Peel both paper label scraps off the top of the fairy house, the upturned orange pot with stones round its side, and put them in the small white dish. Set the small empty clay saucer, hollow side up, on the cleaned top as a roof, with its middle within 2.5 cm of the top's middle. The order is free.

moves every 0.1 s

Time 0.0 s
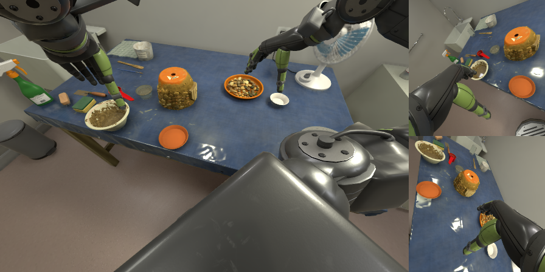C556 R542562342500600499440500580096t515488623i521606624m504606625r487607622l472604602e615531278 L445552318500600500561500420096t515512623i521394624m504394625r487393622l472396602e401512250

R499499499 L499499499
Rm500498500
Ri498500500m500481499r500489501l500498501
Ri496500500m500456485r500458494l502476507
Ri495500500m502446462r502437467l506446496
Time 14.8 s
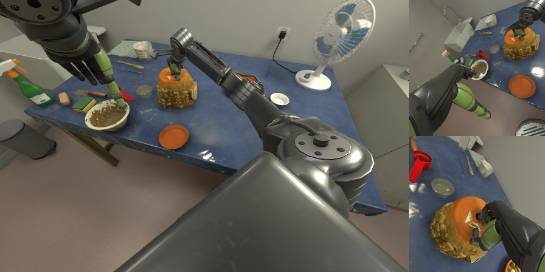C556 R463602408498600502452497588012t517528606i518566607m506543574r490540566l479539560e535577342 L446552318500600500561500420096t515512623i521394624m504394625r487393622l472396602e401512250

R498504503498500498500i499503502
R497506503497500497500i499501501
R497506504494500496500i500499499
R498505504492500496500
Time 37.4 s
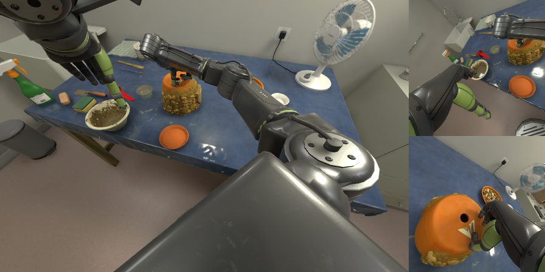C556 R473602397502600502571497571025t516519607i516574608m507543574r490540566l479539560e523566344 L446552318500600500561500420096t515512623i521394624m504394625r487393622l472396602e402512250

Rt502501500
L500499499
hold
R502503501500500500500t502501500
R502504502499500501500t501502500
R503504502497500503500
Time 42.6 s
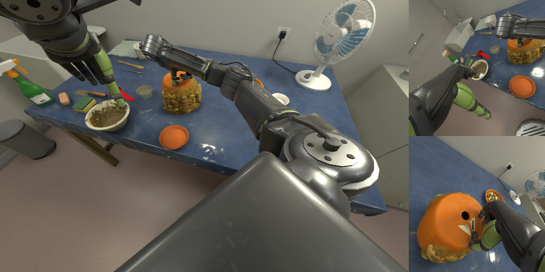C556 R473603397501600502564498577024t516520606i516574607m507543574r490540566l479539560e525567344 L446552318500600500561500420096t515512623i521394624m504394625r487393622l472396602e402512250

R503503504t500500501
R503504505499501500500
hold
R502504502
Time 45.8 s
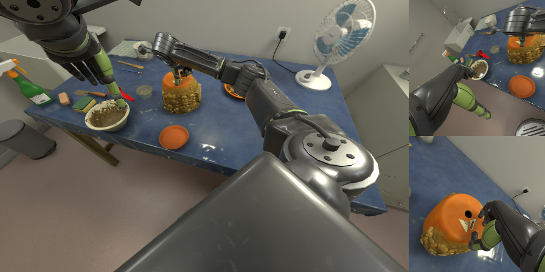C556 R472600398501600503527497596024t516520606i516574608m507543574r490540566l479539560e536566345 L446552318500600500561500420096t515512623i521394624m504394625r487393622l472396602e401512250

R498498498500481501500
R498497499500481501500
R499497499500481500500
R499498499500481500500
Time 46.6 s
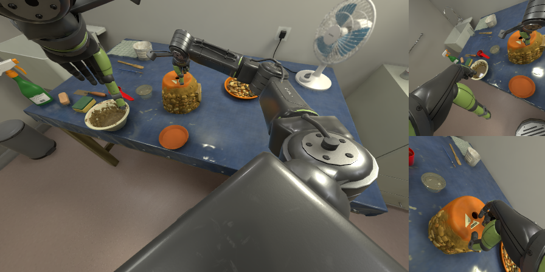C556 R470600398500600502471498596024t516520606i516574608m507543574r490540566l479539560e549566345 L446552318500600500561500420096t515512623i521394624m504394625r487393622l472396602e401512249

R499499499500482501500
R499500499500482500500
R498499500500481500500
R498499500500481500500
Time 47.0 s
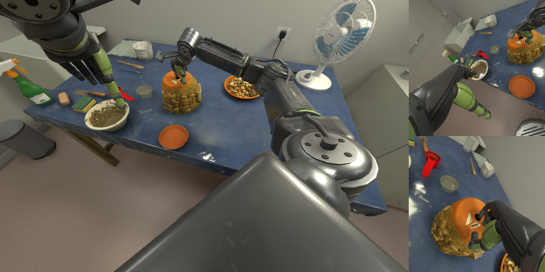C556 R470600398499600502445498584024t516520606i516574608m507543574r490540566l479539560e552566344 L446552318500600500561500420096t515512623i521394624m504394625r487393622l472396602e401512249

R498499499500481500500
R499499499500481500500
R499499499500482500500
R499500499500482500500
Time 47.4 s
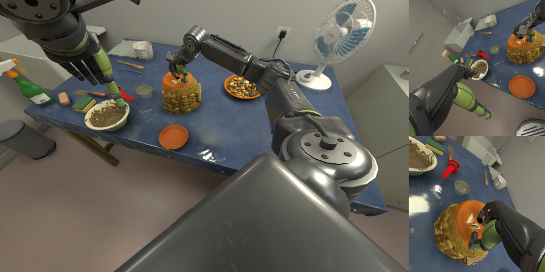C556 R469600398498600501424498565024t516520606i516574608m507543574r490540566l479539560e553566344 L446552318500600500561500420096t515512623i521394624m504394625r487393622l472396602e401512249

R498500499500482500500
R498500499500485500500
R498499499501489500500
R499499498501494500500
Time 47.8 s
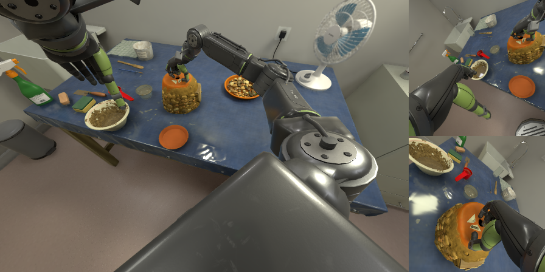C556 R468600399498600501412497547024t516520606i516574608m507543574r490540566l479539560e552566344 L446552318500600500561500420096t515512623i521394624m504394625r487393622l472396602e401512249

R499499498
hold
hold
hold
R497502500500496500500
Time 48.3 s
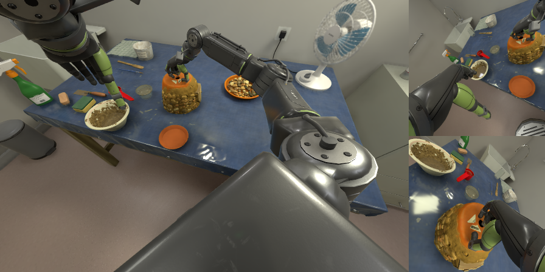C556 R468600399498600502411497545024t516520606i516574608m507543574r490540566l479539560e551566344 L446552318500600500561500420096t515512623i521394624m504394625r487393622l472396602e401512249

R495506501500493500500
R495507501500495500500
R496505501500498499500e493498501
R496505500i500501500
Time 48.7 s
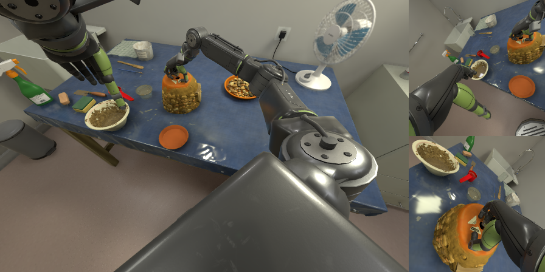C556 R466602400498600501408497539023t517520606i517573607m507543574r490540566l479539560e548567345 L446552318500600500561500420096t515512623i521394624m504394625r487393622l472396602e401512250

R495506501499500499500t500500501
R496506500i500502501 L499500500
hold
R499506499i499503501
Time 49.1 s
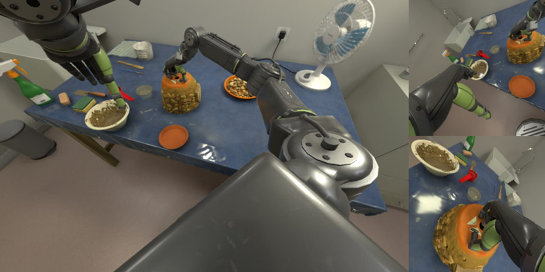C556 R465602401498600500408498539023t517520606i517573607m507543574r490540566l479539560e546566346 L446552318500600500561500421096t515512623i521394624m504394625r487393622l472396602e401512250

hold
R499506499500500499500t500504501i500497501
R498506499499500497500i500496501
R498505499498500494500
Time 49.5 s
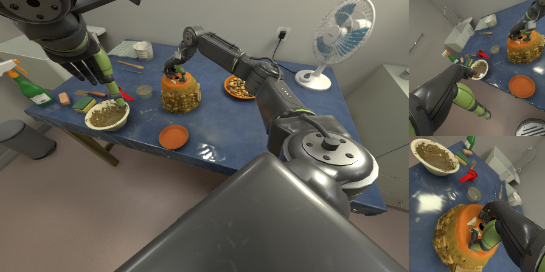C556 R465602401501600500408501539022t516520607i517571607m507543574r490540566l479539560e545566346 L446552318500600500561500420096t515512623i521394624m504394625r487393622l472396602e401512250

R499504499497500493500t500504500i500498500
R499502498498500495500t501513496i502491497m500500498r500501498l500500498
R500498498499500497500t502521492i503484493m500500497r500500497
R502495498500500499500t502520492i503483493m500500497l501500497
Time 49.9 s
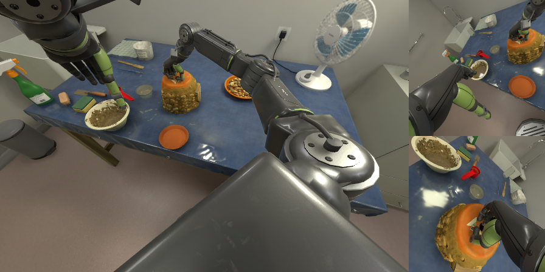C556 R465602400506600497408507539000t518535602i519558602m507543572r490540564l478539558e541564345 L446552318500600500561500420096t515512623i521394624m504394625r487393622l472396602e402512249

R505492496502500504500t501511496i501490497m500500497r500500497
R509494494503500507500t499488505i498512507m500500502r500500502l500500502
R507497495t499486506m500500502r500500502l500500502
Ri498511505
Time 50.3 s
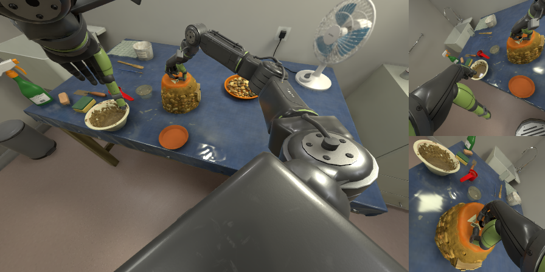C556 R467601399500600500408500539010t517529605i518566607m507543572r490540565l479539559e547565345 L446552318500600500561500420096t515512623i521394624m504394625r487393622l472396602e401512250

Rm500500502r500500502l500500501
R499499500500499500500
R501500506501494502500 L500499498
R501500512502490503500
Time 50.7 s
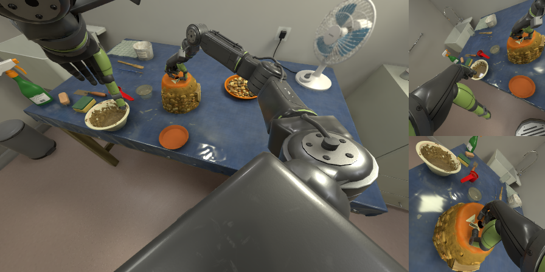C556 R467601402498600501406498534013t517527606i517567608m507543574r490540566l478539560e547565345 L446552318500600500561500421096t515512623i521394624m504394625r487393622l472396602e402512249

R501500509501493503500
hold
hold
hold
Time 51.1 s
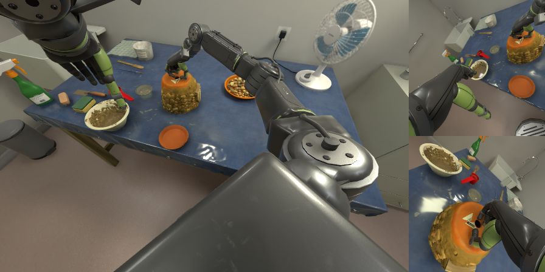C556 R467601403496600501405496530013t517527606i517567608m507543574r490540566l478539560e545566345 L446552318500600500561500420096t515512623i521394624m504394625r487393622l472396602e401512249

R499501499
R499504499
R497503499
R496502500
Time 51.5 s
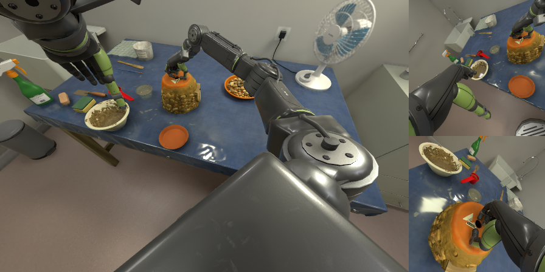C556 R466602404496600501405496530013t517527606i517567608m507543574r490540566l478539560e544566345 L446552318500600500561500420096t515512623i521394624m504394625r487393622l472396602e401512250

R495502500
R496501500t500499501
R496501499i500501500
R496502499
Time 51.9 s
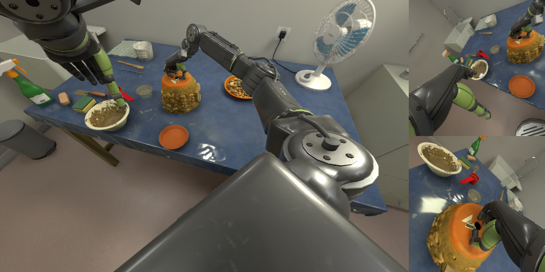C556 R465602404496600501405496530014t517526606i517568608m507543574r490540566l478539560e542566345 L446552318500600500561500420096t515512623i521394624m504394625r487393622l472396602e401512250

hold
hold
hold
R499501498500495500500
R498500498500491500500
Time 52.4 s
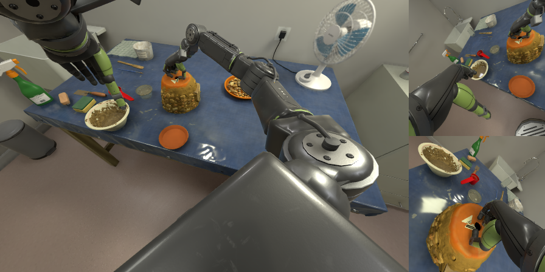C556 R464602404496600501404496527014t517526606i517568608m507543574r490540566l478539560e541565346 L446552318500600500561500420096t515512623i521394624m504394625r487393622l472396602e401512250

R497500498500493501500
R497500498
hold
R499501498
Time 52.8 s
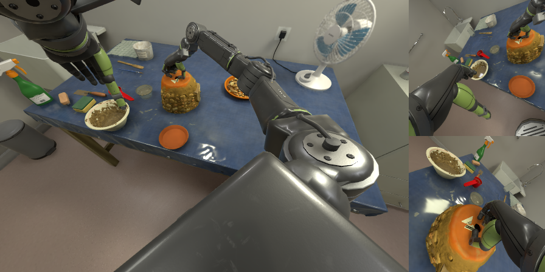C556 R464602404495600501402495521014t517526606i517568608m507543574r490540566l478539560e539565345 L446552318500600500561500420096t515512623i521394624m504394625r487393622l472396602e401512250

hold
Rt500500501
R500500498500499499500
R500498497500494499500
R502496495500489499500t500500501
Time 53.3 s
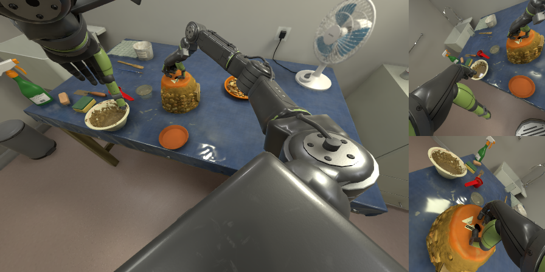C556 R464602404496600500402496518014t517526607i517568608m507543574r490540566l478539560e538565345 L446552318500600500561500420096t515512623i521394624m504394625r487393622l472396602e401512250

R504496496500492499500
R505498497500497498500
R504501498500500498500t500500499
R501503498
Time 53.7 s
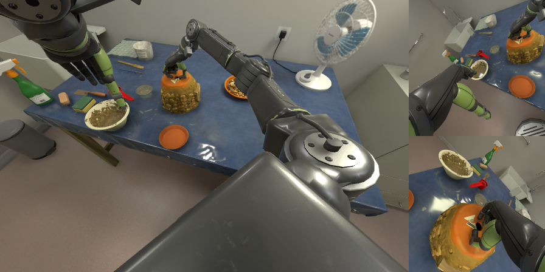C556 R465602403498600500401498511014t517526607i517568608m507543574r490540566l478539560e537564345 L446552318500600500561500420096t515512623i521394624m504394625r487393622l472396602e402512249

R499504498500500499500
R497504498500500498500
R496505499i500500501
R495506499
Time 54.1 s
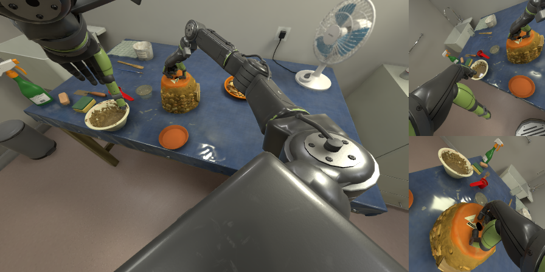C556 R465602404500600500401500511014t517526606i518566606m507543574r490540566l478539560e535564346 L446552318500600500561500420096t515512623i521394624m504394625r487393622l472396602e401512250

hold
R497506498
Ri499503502
Rt500500501i499503503
Ri499501502
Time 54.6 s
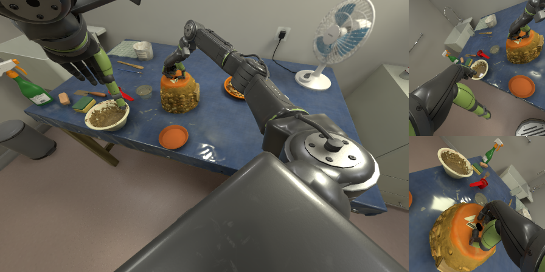C556 R464602404500600500401500511013t517526606i518566606m507543574r490540566l478539560e533564346 L446552318500600500561500420096t515512623i521394624m504394625r487393622l472396602e401512250

R499506498500500497500t501506498i501495499m500500499r500501498l501500499
R498506498499500494500t501513496i502489496m500500497r500500497l501500497
R498504498499500492500t502517493i503486494r500500497
R498501498499500492500t502515495i502491497m500500497r500500497l501500497
